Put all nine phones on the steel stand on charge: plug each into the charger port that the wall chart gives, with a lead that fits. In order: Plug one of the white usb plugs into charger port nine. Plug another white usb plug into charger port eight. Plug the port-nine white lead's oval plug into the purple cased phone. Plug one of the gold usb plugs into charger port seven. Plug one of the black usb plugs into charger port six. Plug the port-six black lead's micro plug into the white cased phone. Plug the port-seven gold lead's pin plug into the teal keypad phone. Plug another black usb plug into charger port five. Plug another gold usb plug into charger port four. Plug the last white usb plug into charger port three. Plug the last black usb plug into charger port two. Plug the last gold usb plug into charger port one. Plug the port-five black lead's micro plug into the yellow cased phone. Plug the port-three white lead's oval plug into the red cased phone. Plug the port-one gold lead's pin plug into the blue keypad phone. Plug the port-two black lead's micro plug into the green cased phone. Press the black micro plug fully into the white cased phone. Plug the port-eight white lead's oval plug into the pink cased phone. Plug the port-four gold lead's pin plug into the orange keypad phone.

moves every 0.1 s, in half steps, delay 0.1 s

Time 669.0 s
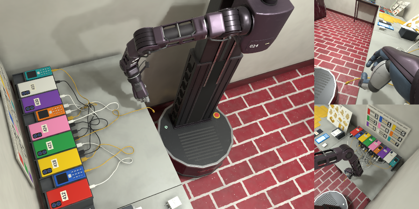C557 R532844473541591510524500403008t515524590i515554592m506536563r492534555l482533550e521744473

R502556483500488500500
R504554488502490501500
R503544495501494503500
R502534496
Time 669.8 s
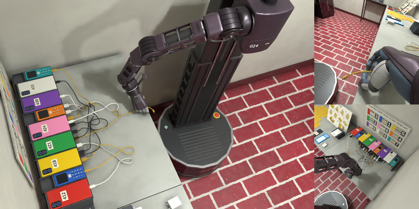C557 R531861469540590514533500406008t515524590i515554592m506536563r492534555l482533550e527761478

R503500499
Rt500501500
hold
hold
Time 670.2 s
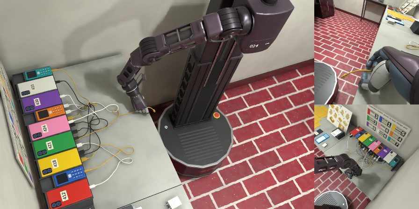C557 R531862469540590514533500406008t515524590i515554592m506536563r492534555l482533550e527762478

hold
Rt500504500i501495500
hold
Ri501495500
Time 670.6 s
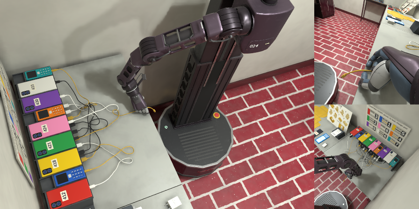C557 R531862469540591514533500406007t515525590i515553592m506536563r492534555l482533550e527762478

Rt500502500i501495500
Ri500495500
Rt500502500i500495500
Rt499503500i500495499
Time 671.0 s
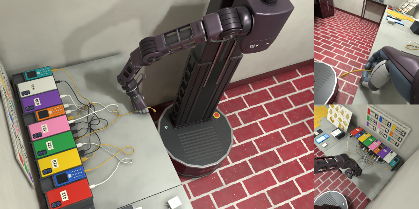C557 R531862469540591514533500406000t515529590i516547592m506536563r492534555l482533550e527762478

Rt500504500i501495499
Rt500504500i501495498
Rt500504500
R503496499t500503500i500498499
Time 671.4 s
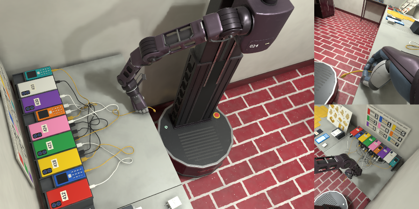C557 R531862469540591514533500406000t515531591i516543592m506536563r492534555l482533550e527762478

R503488499t500503498i500497498m500500499
R503478499499500502500t501504498i501495497m500500497r500500497l501500498
R504462497
R502452496500504500500t501504498m500500497
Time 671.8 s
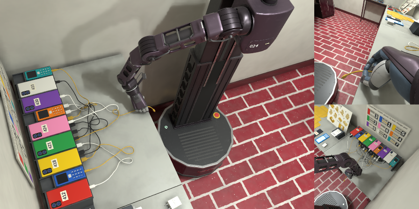C557 R531859469540591514533500406000t514532591i516543592m506536562r492534555l482533550e526759477

R501450494500514500500m500500497r500500498l500500498
R500458496500526500500r500500498l500500498
R500464496500534500500i501495496m500500497r500500498
R499470493499536497500t501505497r500500498l500500498
